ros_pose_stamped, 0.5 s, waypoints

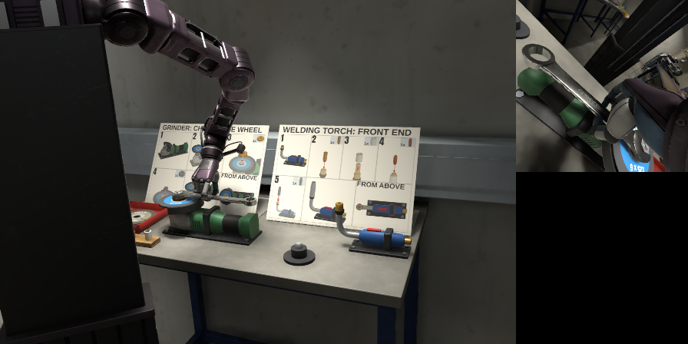R 297 -341 102, 1 2 -100, -79 61 0, 10, tips 15 23 90, 15 54 91, 6 37 53, -9 36 47, -18 35 43. Base. Camera -940 -122 550, 92 -27 -29, -30 -95 -7
pose: {position: {x: 0.2972, y: -0.3413, z: 0.1016}, orientation: {x: -0.439, y: 0.899, z: 0.005, w: 0.007}}
gripper: {position: 0.0097}
thumb: {thumb_x: 0.0150, thumb_y: 0.0233, thumb_z: 0.0905}
index: {index_x: 0.0146, index_y: 0.0539, index_z: 0.0914}
middle: {middle_x: 0.0056, middle_y: 0.0373, middle_z: 0.0531}
ring: {ring_x: -0.0088, ring_y: 0.0359, ring_z: 0.0470}
little: {little_x: -0.0184, little_y: 0.0351, little_z: 0.0426}
base: {forward: 0.0000, left: 0.0000, turn_left: 0.000}

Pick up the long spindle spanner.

pose: {position: {x: 0.2993, y: -0.3389, z: 0.0882}, orientation: {x: -0.438, y: 0.896, z: 0.033, w: 0.072}}
gripper: {position: 0.0000}
thumb: {thumb_x: 0.0131, thumb_y: 0.0293, thumb_z: 0.0875}
index: {index_x: 0.0156, index_y: 0.0468, index_z: 0.0882}
middle: {middle_x: 0.0056, middle_y: 0.0374, middle_z: 0.0531}
ring: {ring_x: -0.0090, ring_y: 0.0361, ring_z: 0.0469}
little: {little_x: -0.0181, little_y: 0.0351, little_z: 0.0425}
base: {forward: 0.0001, left: 0.0000, turn_left: 0.000}
